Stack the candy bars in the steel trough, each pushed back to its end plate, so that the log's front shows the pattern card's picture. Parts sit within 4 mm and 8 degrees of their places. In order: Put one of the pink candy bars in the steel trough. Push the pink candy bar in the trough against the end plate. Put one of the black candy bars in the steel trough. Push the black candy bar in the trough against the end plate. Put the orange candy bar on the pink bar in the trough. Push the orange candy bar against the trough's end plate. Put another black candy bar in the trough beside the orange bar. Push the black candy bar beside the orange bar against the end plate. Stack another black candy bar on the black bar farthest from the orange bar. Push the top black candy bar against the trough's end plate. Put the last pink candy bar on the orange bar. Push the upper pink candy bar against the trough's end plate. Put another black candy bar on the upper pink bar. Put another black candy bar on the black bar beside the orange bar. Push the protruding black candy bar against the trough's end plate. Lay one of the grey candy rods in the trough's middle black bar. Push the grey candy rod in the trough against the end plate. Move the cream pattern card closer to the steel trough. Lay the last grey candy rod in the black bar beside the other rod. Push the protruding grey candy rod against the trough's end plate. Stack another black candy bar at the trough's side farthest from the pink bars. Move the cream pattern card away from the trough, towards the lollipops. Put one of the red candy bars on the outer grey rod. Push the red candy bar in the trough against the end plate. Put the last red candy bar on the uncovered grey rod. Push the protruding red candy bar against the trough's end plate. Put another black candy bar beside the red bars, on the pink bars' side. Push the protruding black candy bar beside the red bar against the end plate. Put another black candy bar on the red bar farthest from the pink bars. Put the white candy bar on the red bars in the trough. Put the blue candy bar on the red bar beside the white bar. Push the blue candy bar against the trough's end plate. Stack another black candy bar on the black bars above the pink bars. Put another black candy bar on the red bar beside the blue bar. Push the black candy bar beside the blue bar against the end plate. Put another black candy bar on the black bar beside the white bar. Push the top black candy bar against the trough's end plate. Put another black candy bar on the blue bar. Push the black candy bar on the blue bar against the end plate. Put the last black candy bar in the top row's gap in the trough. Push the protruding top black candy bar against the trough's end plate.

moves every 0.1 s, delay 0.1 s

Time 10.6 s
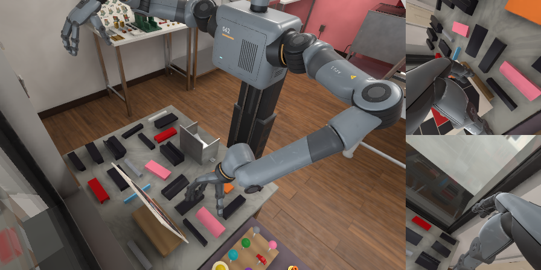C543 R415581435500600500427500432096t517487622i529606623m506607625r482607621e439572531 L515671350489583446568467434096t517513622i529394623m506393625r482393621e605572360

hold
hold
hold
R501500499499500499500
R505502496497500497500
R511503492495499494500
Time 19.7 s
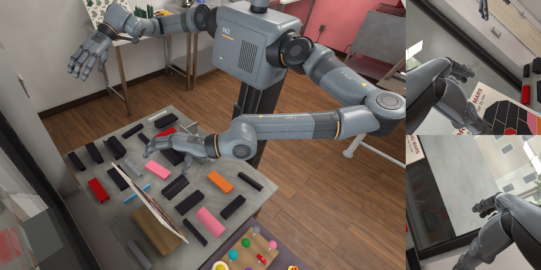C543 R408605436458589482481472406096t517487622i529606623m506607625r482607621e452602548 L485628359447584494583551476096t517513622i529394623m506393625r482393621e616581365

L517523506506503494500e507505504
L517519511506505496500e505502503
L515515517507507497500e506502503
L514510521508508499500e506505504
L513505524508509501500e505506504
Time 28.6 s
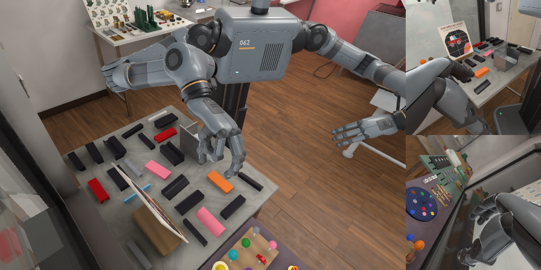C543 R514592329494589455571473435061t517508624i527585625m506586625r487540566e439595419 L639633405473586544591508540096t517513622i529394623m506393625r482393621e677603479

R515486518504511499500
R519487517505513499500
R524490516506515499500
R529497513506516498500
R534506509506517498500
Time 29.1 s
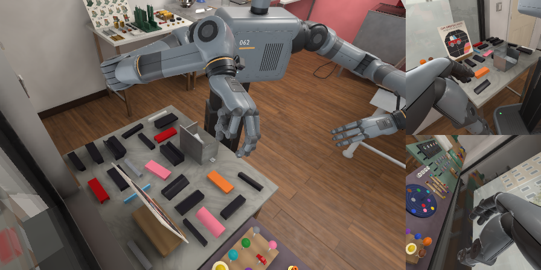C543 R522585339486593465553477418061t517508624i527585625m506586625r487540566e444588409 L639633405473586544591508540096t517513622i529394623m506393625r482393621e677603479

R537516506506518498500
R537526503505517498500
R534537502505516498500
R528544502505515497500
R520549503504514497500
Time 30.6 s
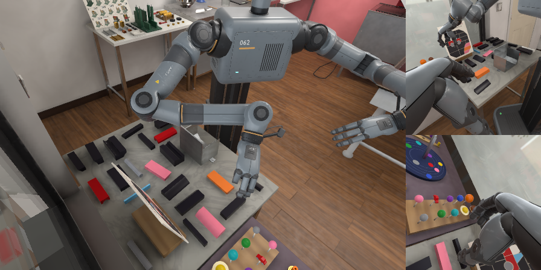C543 R539650357485599494485492401061t517508624i527585625m506586625r487540566e461612403 L639633405473586544591508540096t517513622i529394623m506393625r482393621e677603479

R470536526501506498500
R468534528500505498500
R466532529500505498500
R465529529501505498500
R464529529501505498500e476484527
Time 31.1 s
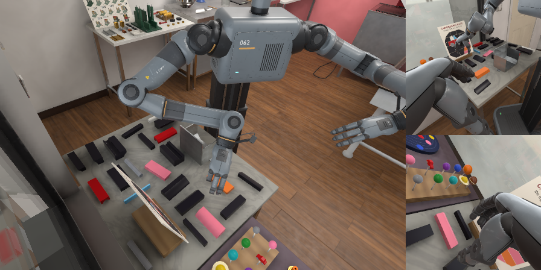C543 R522670372488599497475494403061t517508624i527585625m506586625r487540566e447613420 L639633405473586544591508540096t517513622i529394623m506393625r482393621e677603479

R463527529500505498500e478480526
R462525529500506498500e480478525
R461524530501506498500
R460522529500506498500
R458520529500507498500
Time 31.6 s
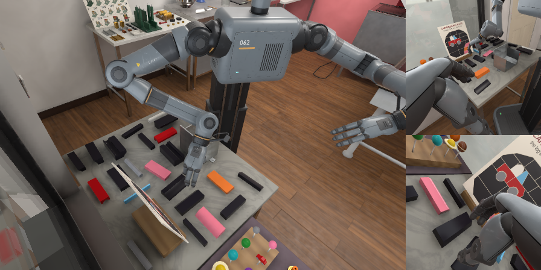C543 R501685388492600498465496407061t517508624i527585625m506586625r487540566e434601435 L639633405473586544591508540096t517513622i529394623m506393625r482393621e677603479

R457518529501507498500
R458516526501508497500
R461513522500509497500
R467509515500509497500
R474505508500509497500
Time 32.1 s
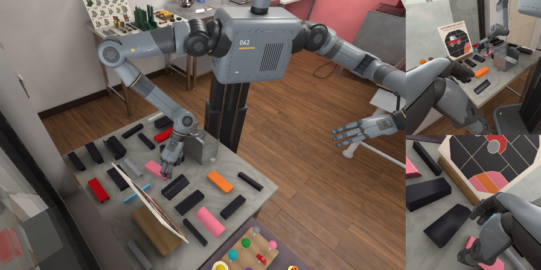C543 R479694403497600500451498413061t517508624i527585625m506586625r487540566e429587444 L639633405473586544591508540096t517513622i529394623m506393625r482393621e677603479

R486502503
hold
hold
R500500500
R500501500
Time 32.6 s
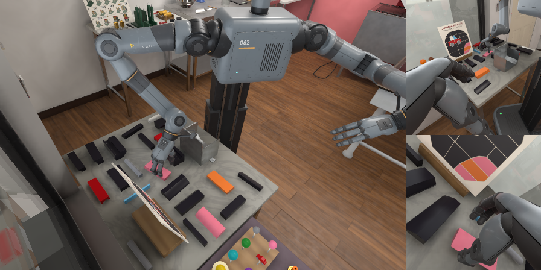C543 R472696406500600500445500417061t517508624i527585625m506586625r487540566e428582444 L639633405473586544591508540096t517513622i529394623m506393625r482393621e677603479

R500508500
R500515500501500500500e501513500
R500518500e502516500
R500517499t500502500i500497500m500497500e502516502
R500514500t500504500i499494500m500495500e502513501
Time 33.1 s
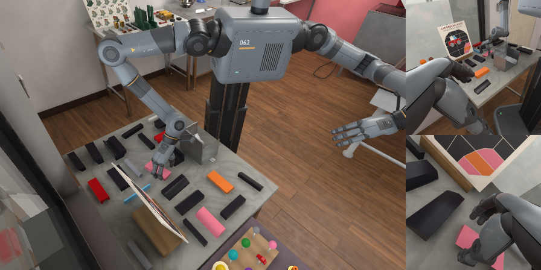C543 R472702406500600501445500417061t517508624i527585625m506586625r487540566e429587445 L639633405473586544591508540096t517513622i529394623m506393625r482393621e677603479

R501510500m500495500
R500505500t500504500i500495500m500495500
Rt500504500i500495500m500495500
Ri500495500m500495500
Rt500504500i500495500m500495500
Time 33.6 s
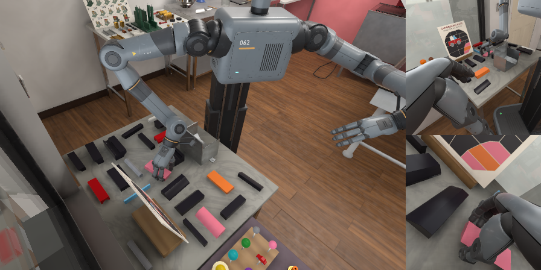C543 R472706406500600501445500417048t517513624i526577625m506578625r487540566e429592445 L639633405473586544591508540096t517513622i529394623m506393625r482393621e677603479

Rt500504500i500495500m500495500
Rt499500500i500495500m500495500
Rt500506499i500498500m500498499
Rt501518497i500494499m500493498r500501498
Rt503530493i499489497m500489496r500500497
Rt503531493i499486497m500487496
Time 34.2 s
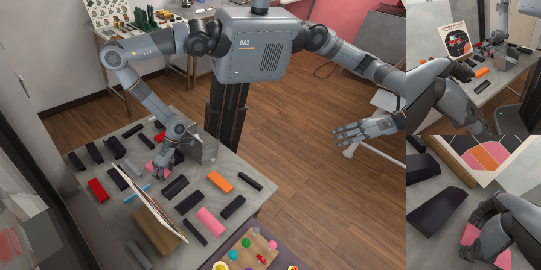C543 R472706406500600501445500417042t517515624i526573625m506574625r487540566e429592445 L639633405473586544591508540096t517513622i529394623m506393625r482393621e677603479

Rt503531492i499484496m500484495r500500497
Ri499483496r500500497
R500498500
R500489500r500500497
R501478500
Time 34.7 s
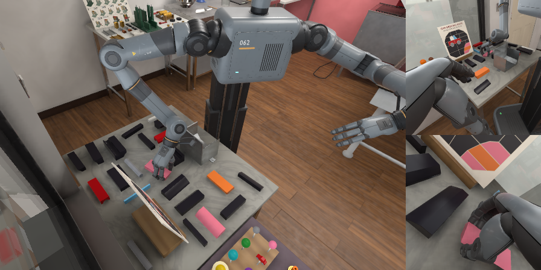C543 R472705406500600501445500417039t517517623i526573625m506574625r487540561e429591445 L639633405473586544591508540096t517513622i529394623m506393625r482393621e677603479

R504473498500498500500
R510472495500494500500r500501498
R522480491500488500500
R534490488500484500500
R542496488500482500500r500501498
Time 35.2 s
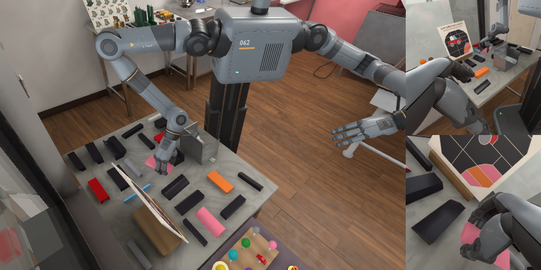C543 R477693404500600501453501412039t517517623i526573625m506574625r487541558e428582443 L639633405473586544591508540096t517513622i529394623m506393625r482393621e677603479

R545499491500482500500e505526494
R548501493500481500500e507530493
R550501494499481500500e509532492
R551500496500482500500e511531489
R550499497500482500500
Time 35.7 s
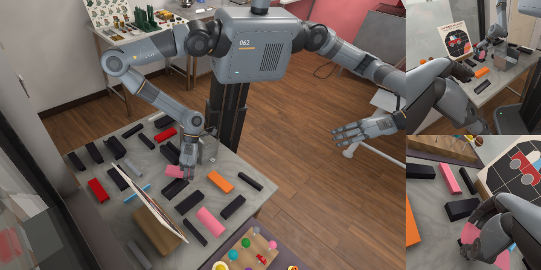C543 R502693399500600500486500401039t517517623i526573625m506574625r487542556e431597440 L639633405473586544591508540096t517513622i529394623m506393625r482393621e677603479

R547498497500481499500
R546496498500481499500
R544494499500482500500
R541492499500482500500e515514481
R538490500500481499500e513507479
